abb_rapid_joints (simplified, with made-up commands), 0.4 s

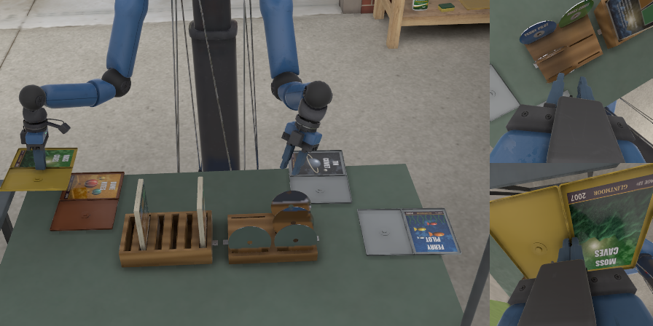R joints 37 18 97 4 -103 46, 480 -502 131, 19 -7 -98, -97 -15 -18, 5. L joints 15 22 101 24 -109 -37, 586 264 209, 29 -32 -90, -56 -82 11, 29. Torso joints 703. Base. Camera 1929 199 1303, -78 -4 -63, -3 100 -2
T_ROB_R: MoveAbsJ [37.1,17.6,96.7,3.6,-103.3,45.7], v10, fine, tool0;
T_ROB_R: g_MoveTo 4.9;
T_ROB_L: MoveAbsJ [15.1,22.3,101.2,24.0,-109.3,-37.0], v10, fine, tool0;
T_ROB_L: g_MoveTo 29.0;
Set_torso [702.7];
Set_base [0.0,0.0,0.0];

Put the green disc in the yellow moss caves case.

T_ROB_R: MoveAbsJ [37.1,17.7,96.6,3.6,-103.3,45.7], v400, fine, tool0;
T_ROB_R: g_MoveTo 0.0;
T_ROB_L: MoveAbsJ [15.1,22.3,101.2,24.0,-109.3,-36.9], v200, fine, tool0;
Set_base [-17.5,75.6,-13.3];
